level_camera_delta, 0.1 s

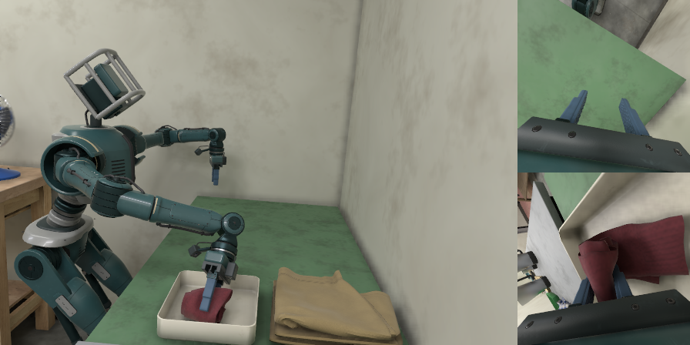R -86 508 884, -18 77 -62, 20 64 74, 29. L -169 413 1812, 0 100 0, -21 0 98, 58. Base. Camera 551, 1 20 98, 100 -7 0

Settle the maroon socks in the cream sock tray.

R500500501493500503499 L500500500 B500500500
